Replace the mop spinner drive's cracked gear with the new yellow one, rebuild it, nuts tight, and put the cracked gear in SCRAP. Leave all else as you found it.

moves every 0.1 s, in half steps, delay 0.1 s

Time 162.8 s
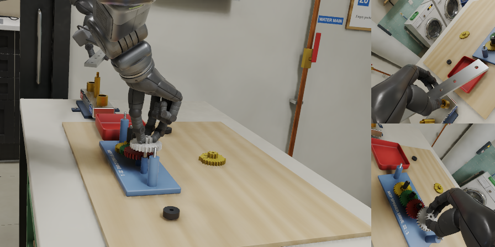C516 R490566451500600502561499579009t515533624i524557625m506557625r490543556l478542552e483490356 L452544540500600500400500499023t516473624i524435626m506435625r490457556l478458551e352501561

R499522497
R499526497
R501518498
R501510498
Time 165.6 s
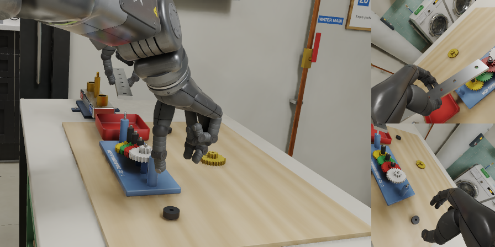C516 R505562412500600500563500577058t515510624i524583625m507583625r490540566l479539559e465496321 L473551497500600501402500479023t516473624i524435626m506435625r490457556l478458551e396484553

L544512408499488497500t501478493
L542514407501488498500
L541512411500488500500e589500418
L537512415500488500500e576498418
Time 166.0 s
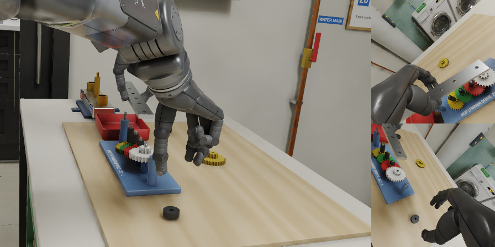C516 R505562412500600500563500577058t515510624i524583625m507583625r490540566l479539559e465496321 L482555478500600500404500471023t515473624i524435626m506435625r490457556l478458551e418482538

L529508434500490500500
L520504454499494497500
L508500479
hold
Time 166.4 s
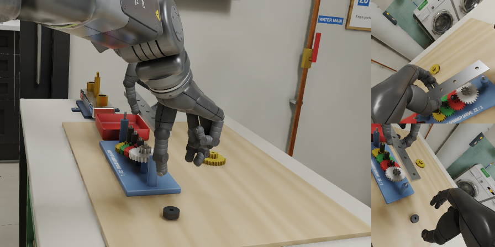C516 R505562412500600500563500577058t515510624i524583625m507583625r490540566l479539559e465496321 L488557465500600500406500465023t515473624i524435626m506435625r490457556l478458551e430482524

hold
hold
hold
hold
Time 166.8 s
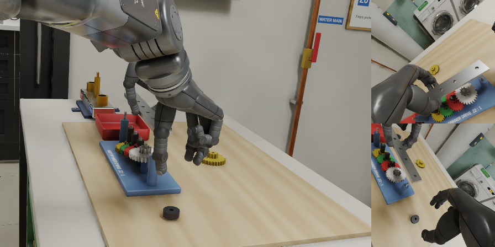C516 R505562412500600500563500577058t515510624i524583625m507583625r490540566l479539559e465496321 L488557465501600500406501465023t515473624i524435626m506435625r490457556l478458551e431482524

hold
R497498503 L497496503
L496496505
hold
hold
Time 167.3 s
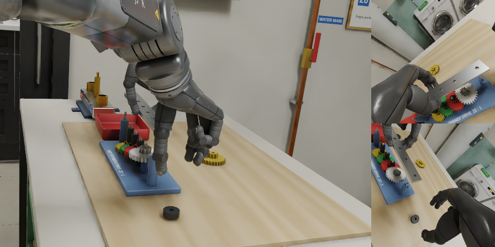C516 R505562412500600500563500577058t515510624i524583625m507583625r490540566l479539559e465496321 L488557465501600500406501465023t515473624i524435626m506435625r490457556l478458551e431482524

hold
L489510496498498499500
L481524493498496499500
L482532495498496499500
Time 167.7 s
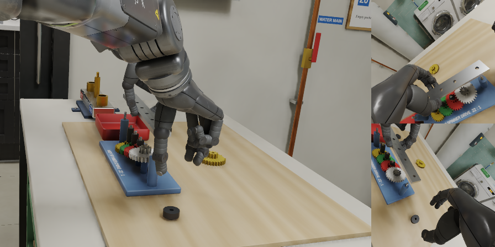C516 R505562412500600500563500577058t515510624i524583625m507583625r490540566l479539559e465496321 L487559464501600499407500465023t515473624i524435626m506435625r490457556l478458551e431483524

L492528499
L496524500
L497516501
L497508501e503502497
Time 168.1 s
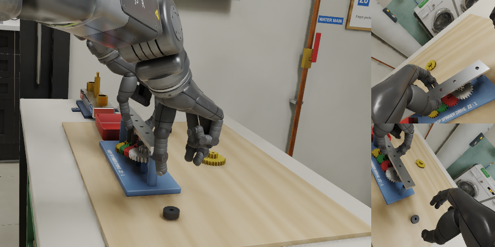C516 R505562412500600500563500577058t515510624i524583625m507583625r490540566l479539559e465496321 L486565464501600499407501463023t515473624i524435626m506435625r490457556l478458551e433487524

Le501498496
hold
R496498500
L497496501
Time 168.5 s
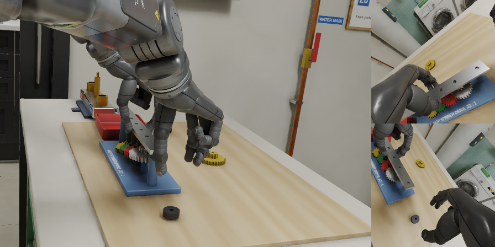C516 R505562412500600500563500577058t515510624i524583625m507583625r490540566l479539559e465496321 L486566464501600499407501463023t515473624i524435626m506435625r490457556l478458551e433487523

L497500501
L497506501
L497512501
L497512501
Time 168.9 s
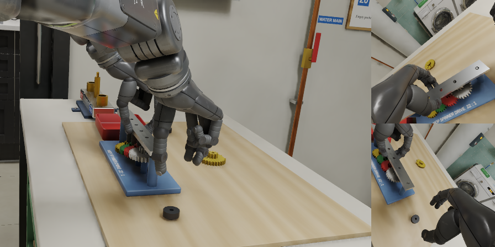C516 R505562412500600500563500577058t515510624i524583625m507583625r490540566l479539559e465496321 L486567464501600499407501463023t515473624i524435626m506435625r490457556l478458551e433488523

L497508501
L497502501
hold
Lt503478493
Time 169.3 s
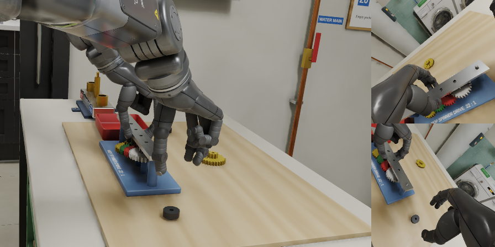C516 R505562412500600500563500577058t515510624i524583625m507583625r490540566l479539559e465496321 L486569464501600499407501463023t515473624i524435626m506435625r490457556l478458551e434489523

hold
Rt500503500i500497500m500497500 L497498501t502484495i499509497m499507497
Ri500499500m500499500 Lt500494499i500503499m500502499
Rt500508500i500496500m500496500r500500499l500500499 Lt500501500i500499500m500499500
Rt500503500i500497500r500500501l500500501 Lt500501500i500499500
Rt500504500r500500499l501500500 Lt500502500i500498500m500498500
Rt500499500r500500501l500500501 Lt500502500i500498500m500498500
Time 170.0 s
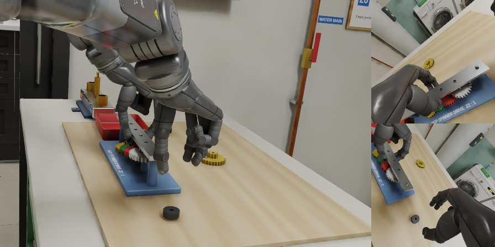C516 R505562412500600500563500577049t515516624i524580625m507580625r490540566l478539559e465496321 L486569464501600499407501463026t515475625i524434626m506433625r490457556l478458551e434489523

L497496501t500505500i500493500m500494500r500501501l500501501
Rt500499500 L497480501t500509500i500489500m500489500r500501502
R497496503500498500500 L498462506500498500500m500491500r500502506l501502505e490476505
R497492503500486500500 L504452529500494500500r500501504l501501504e479470516
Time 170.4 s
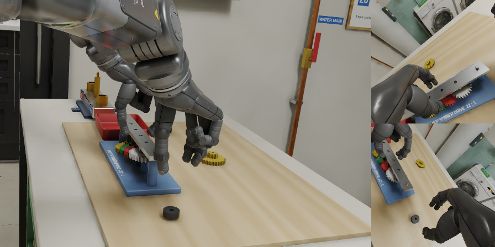C516 R505562412500600500563500577049t515515624i524579625m507579625r490540566l478539560e465496321 L486566464501600499407501463041t515481625i524425626m506425625r490458557l478459552e433489523

R497488503500470500500 L508456557500490500500r500501507l501501506e470474527
R499492504500450500500e501514498 L512472575500486500500e466486538
R499494504500436500500e508534501 L514486582500484500500r500501504l501501504e469498535
R499498504500426500500e514548508 L515496585501482503500l500500502e471504536
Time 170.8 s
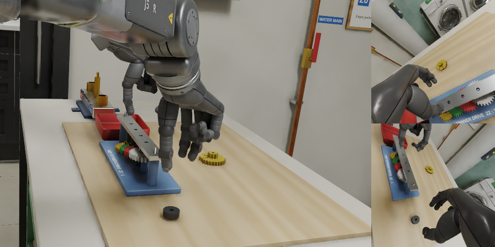C516 R505561413500600500541500591049t515515624i524579625m507579625r490540566l478539560e465496321 L488559476501600499410501456048t515485625i524422626m506422625r490459565l479461558e428484529

R499498504500418500500 L517496590502482501500e469504535
R496498505500412500500 L517498594500480500500e470506534
R495496507501408498500 L518498603500478500500e467506535
R495498507501404498500 L517498607500478500500e469506531
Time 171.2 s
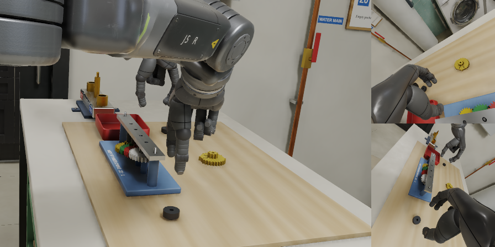C516 R505561413500600499484501599049t515515624i524579625m507579625r490540566l478539560e470503325 L492559495500600499417500444048t515485625i524422626m506422625r490460566l478461560e421485536

R497504507500402500500 L517502607502478501500
R497508507500404500500 L518508603502480501500
R498516506500406500500 L518522593502482501500
R497524503500414500500 L513534578501484498500
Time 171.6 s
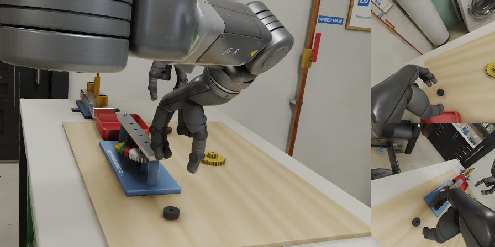C516 R505562415500600500425500566049t515515624i524579625m507579625r490540566l478539560e479506338 L496560516500600500427499432048t515485625i524422626m506422625r490460566l478461560e416487542

R497532501500442500500 L506542545501490498500
R497532501500472500500 L501536520e506516500
R496518499498490499500 L499520502
R497504497
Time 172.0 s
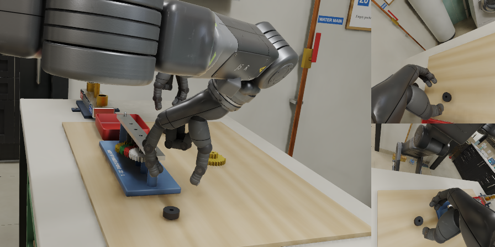C516 R504569416499600500406499535049t515515624i524579625m507579625r490540566l478539560e484510349 L498569525500600500431500428048t515485625i524422626m506422625r490460566l478461560e415492544

L496498499
hold
Rt500501500i500499500m500499500 Lt500498500i500502500m500501500
R500512500t500505500i500495500m500495500 L500510500t500495500i500506500m500505500
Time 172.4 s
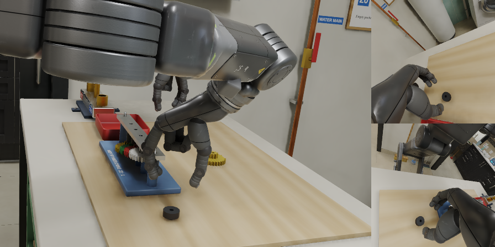C516 R504569415500600500406500535049t515515624i524579625m507579625r490540566l478539560e484510350 L498569525500600500431500428048t515485625i524422626m506422625r490460566l478461560e415492544

R500530500m500495500 L500528500t500495500
R499548497t500505500i500495500m500495500 L498548499t500495500i500506500m500505500
R499558497t500504500i500495500m500495500e502522507 L498560499t500496500i500506500m500504500
R498552499501500498500t500504500i500495500m500495500e502518507 L498554499t500496500i500506500m500504500
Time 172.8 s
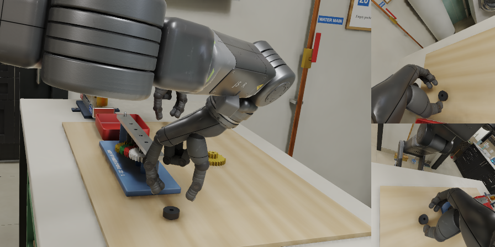C516 R505576415500600500406500535038t515520625i524573625m507573625r490540566l478539560e484513351 L498576525500600500431500428036t515479625i524429626m506427625r490460566l478461560e417495544

R497536501t500504500i500495500m500495500e500514504 L498536499500500500500t500496500i500506500m500504501
R498518499t500505500i500495500m500495500e499508502 L498516499t500495500i500506500m500504501
Rt500505500i500495500m500495500 L496506499t500495500i500506500m500505500
R498498499t500505500i500495500m500495500 Lt500495500i499507500m500506500
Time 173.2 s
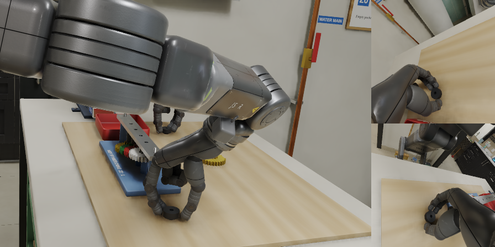C516 R505583415500600500406500535027t515525625i524567626m507567626r490540566l478539560e484516351 L498583525500600500431500428025t515474625i524436626m506432626r490460566l478461560e419500543

Rt500505500i500495500m500494500 Lt500499500i499502500m500506500
Rt499500500i500494500m500494500 Lm500506500
Rt500506499i499497499m500498499r500500499l501500499 Lt500496499i500505499m500501499
Rt501515496i499495498m499495497r500500497l501500498 Lt501486497i499509498m500503498r500500499l501500498
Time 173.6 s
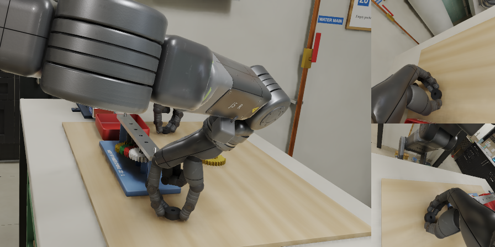C516 R505583415500600500406500535021t515526625i524562626m507562626r490540566l478539560e484516351 L498583525500600500431500428021t515475625i524438626m506438626r490460566l478461560e419500543

Rt503524492i498493497m499493496l501500497 Lt502480495i499511497m500505497r500500497
Rt503523492i499490497m499491496r500500497 Lm500507497l501499497
R498492499500494500500t502522493i498488496m500489496r500500497l501500497 L497492501500494500500t503481495m500508497r500500497
R498476499500476500500i498487496r500500497 L497474501500480500500i497511496r500500497l501500498
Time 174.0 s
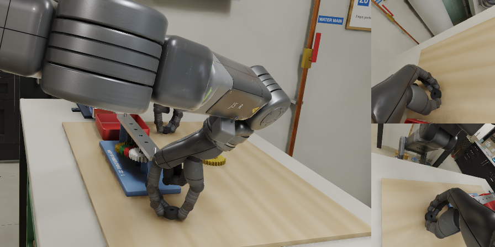C516 R505583415500600500406500534018t516530624i524564626m506562625r490540563l479539557e484516351 L498583525500600500431500428018t514472625i525440626m507438625r490460563l479460557e419500543

R497456501500460500500t501520493r500500497l501501498 L500452500500466500500t503481494m499509496l500500498
R497434501500452500500r500500497l500500498 L498428499500460500500r500500497l500500498e516464476
R497420503500450500500 L495414496500458500500t503480494l500500498e516454474
R495412509500450500500t502521493r500501497l500500498 L490406488500458500500t503478493i498512496m500509496r500499497l500499498
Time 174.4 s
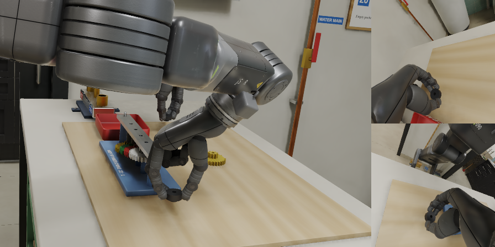C516 R505573415500600500400500507018t515530624i524563626m506562626r490540560l479539554e486512356 L498572525500600500450500413018t514472625i524440626m506438625r490460560l479460555e421496541

R488416521498450499500e508456546 L481414471500458500500t504476492i498513495m500510496l500499498
R478432545498450499500e507448565 L464434448502458501500r500499498l500499498
R470450568500450500500r499501499l500501499e507450584 L451456426502460501500r500499498l500499498
R464472583500450500500e502460595 L441480413499460502500r500499499
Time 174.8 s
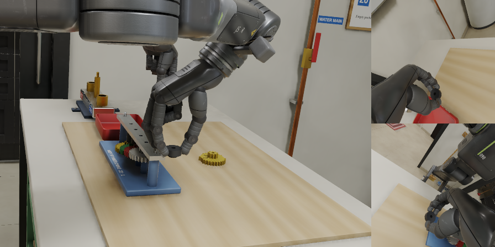C516 R502558421500600500404500471018t515530624i524563626m506562626r490541557l479540552e487503365 L493557517500600500478500402017t514472625i525441626m507438625r490459557l478459552e423487536

R464488583500456500500e499470598 L438494406499458502500
R471498566498474499500r500501499l500501499e497488576 L438502406499458502500r500498499e537484443
R481496544e496496545 L442498410500464500500e529460436
R488498519 L452498428500478500500e519460445
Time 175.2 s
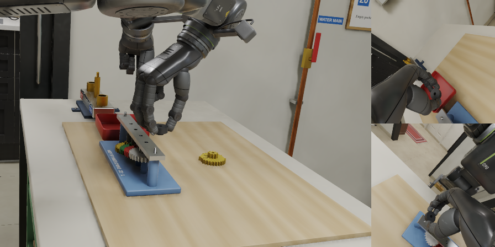C516 R496556437500600500415500448018t515530624i524563626m506562626r490542557l478541551e487497383 L481555499500600500507500400017t514472625i525441626m507438625r490457556l478458551e429484527

L467500451e510478468
R498498499502500501500 L485500477
L494500493
hold
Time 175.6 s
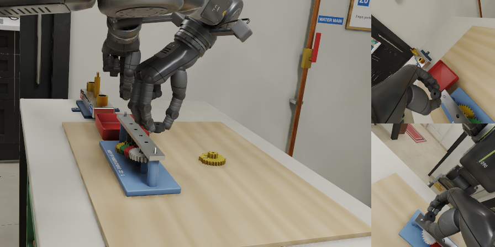C516 R495556438500600500414500448018t515530624i524563626m506562626r490542556l478541551e487497385 L476555490500600500514500401017t514472625i525441626m507438625r490457556l478458551e432478519

hold
hold
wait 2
R499498497 L499498497
hold
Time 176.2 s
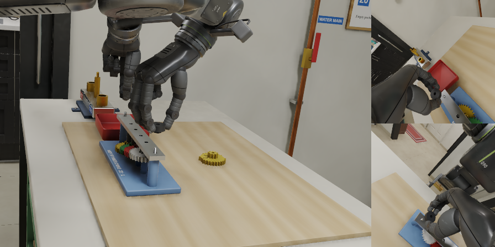C516 R495556438500600500414500448018t515530624i524563626m506562626r490542556l478541551e487497385 L476555490500600500513500401017t514472625i525441626m507438625r490457556l478458551e432478519

hold
hold
R496512500497500501500 L497514503
R496528500497500503500 L497528503501500498500
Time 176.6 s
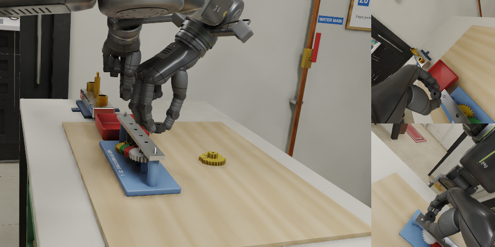C516 R495556438500600500414500448018t515530624i524563626m506562626r490542556l478541551e487497385 L476555490500600500513500401017t514472625i525441626m507438625r490457556l478458551e432478519

R496534500497500503500 L499532504
R497528501 L499528502499500497500t505476492
R498520499 L498522499
R496514499 L496514499
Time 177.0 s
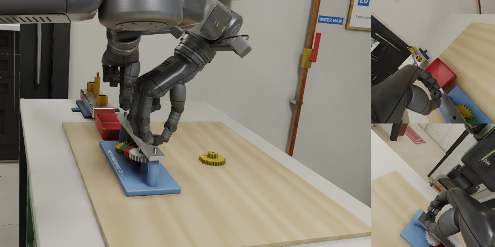C516 R495562438498600498414498448018t515530624i524563626m506562626r490542556l478541551e488501386 L476562491501600500513500401017t515472625i525440626m507438625r490457556l478458551e433482519

R496508499 L496506499
L498502499
hold
hold
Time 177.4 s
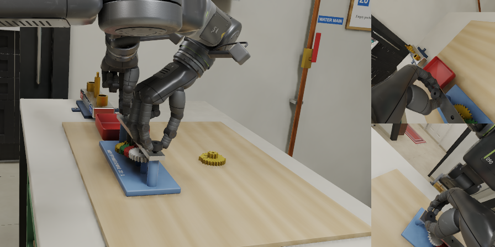C516 R495564438498600498414498448018t515529624i524563626m506562626r490542556l478541551e488502386 L476564491501600500513500401017t516471625i525440626m507438625r490457556l478458551e434483520

R498498499501532498500e501496481 L499498497500532500500
R500498500503566497500 L497498497500566500500
R501498498503592497500e503500430 L495498496502592501500e467478535
R501498498501604498500 L497498497502604501500
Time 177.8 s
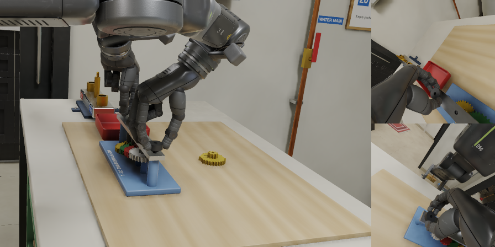C516 R495564438500600500403499476018t515530624i524563626m506562626r490542556l478541551e488502382 L476564490501600500483500401017t517471624i525440626m507438625r490457556l478458551e432481522

R499498497501612498500e494496404 L497498497500612500500t501478493i497515495e443484560
R499498497501616498500 L496498499500616500500
R499498497501614498500e479484398 L496498499501614498500e422498575
R499498497502612501500 L494498498500612500500e417524582
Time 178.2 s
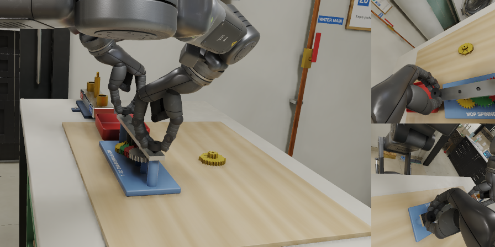C516 R495564438500600499415501553018t515530624i524563626m506562626r490542556l478541551e487501363 L476564490501600500418501443017t517471625i525440626m507438625r490457556l478458551e421478534

R499498497503608499500 L494498498500608500500
R499498497501604498500e469454437 L496500500500604500500
R499498497501588498500 L496500500501588498500
R499498497502572501500 L496500500500572500500
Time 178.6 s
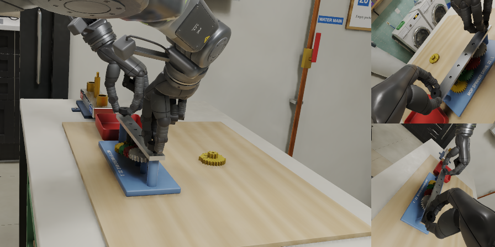C516 R495564438500600499474501597018t514530624i524563626m507562626r490542556l478541551e481495346 L475564490501600500401501514017t516471625i525440626m507438625r490457556l478458551e405481547

R497498497502560501500e481438504 L497500501500562500500
R496498499500552500500 L497498501500552500500e494488498
R496498499498546499500 L499498502500546500500e492524516
R498498499498542499500e483432539 L499498502500542500500e491558529
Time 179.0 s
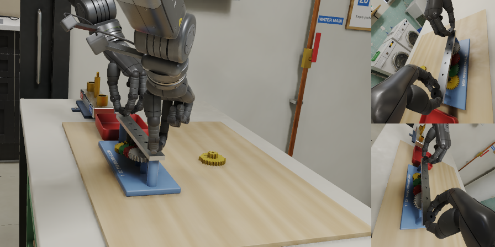C516 R495564438500600501515499599018t514530624i524563626m507562626r490542556l478541551e477482346 L475564490501600501416501554017t516471625i525440626m507437625r490457556l478458551e402478548

R496498499498542499500e490462526 L497498503500542500500
R496498499498544499500e502502501 L497498501500544500500
R496498499500546500500e511536483 L499498502500546500500
R498498499500550500500e517554477 L499498502500548500500
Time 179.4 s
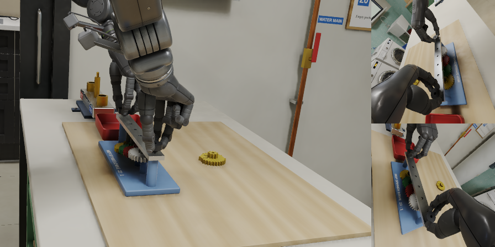C516 R495564438500600500544500590018t514530624i524563626m507562626r490542556l478541551e475473350 L475564490501600500436501577017t516471625i526440626m507438625r490457556l478458551e401489552

R498498499500564500500t505521494m499489495r500501499 L499498502502562501500
R498498499500584500500 L499498502503582499500
R498498499500600500500e524504567 L499498502503598499500e562542472
R499498502500610500500 L501498503502610501500
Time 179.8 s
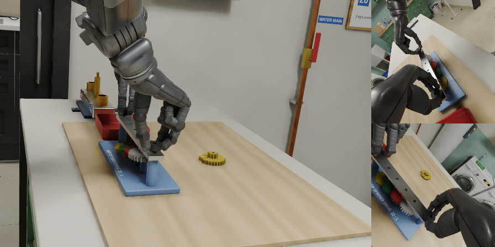C516 R495564438500600500582500558018t516530625i524563626m506562625r490543556l478541551e479482350 L475564490502600500479500598017t517471625i526440626m507438625r490457556l478458551e405499552

R499498502500614500500e521492613 L501498503502616501500t501478492e589520442
R499498502498616499500 L500498500502616501500
R497498501498616499500e509504611 L500498500503614499500e579504427
R497498501500614500500t502522493m500491496 L500498500503614499500
